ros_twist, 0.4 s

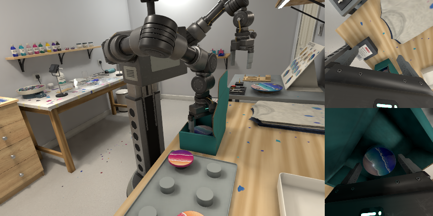R 450 -112 47, 0 0 -100, -28 -96 0, 104. L 440 221 270, 0 0 -100, 91 -43 0, 110. Base. Camera 879 -711 449, -70 61 -37, 68 73 -8

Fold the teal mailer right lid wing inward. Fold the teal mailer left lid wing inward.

right_twist: {linear: {x: -0.007, y: -0.004, z: 0.024}, angular: {x: 0.00, y: 0.00, z: 0.00}}
right_gripper: {position: 0.104}
left_twist: {linear: {x: 0.000, y: 0.000, z: 0.000}, angular: {x: 0.00, y: 0.00, z: 0.00}}
left_gripper: {position: 0.110}
cmd_vel: {linear: {x: 0.000, y: 0.000}, angular: {z: 0.000}}
